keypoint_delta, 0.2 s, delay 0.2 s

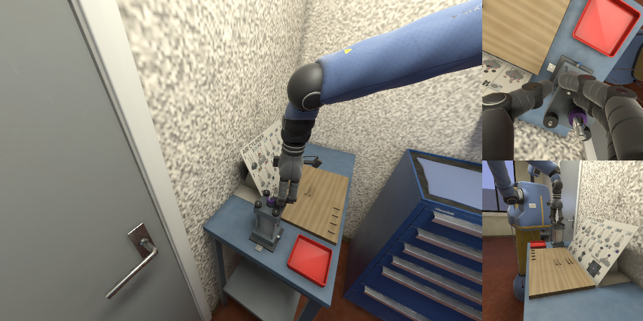R 143 424 419, 1 100 1, -17 1 -99, 17, tips 0 -25 176, 15 4 170, -15 27 178. Base. Camera 619, 0 56 83, 100 1 0

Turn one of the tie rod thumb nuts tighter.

R495495496495501524502500473t500499500i500549511m500499500 B500500500
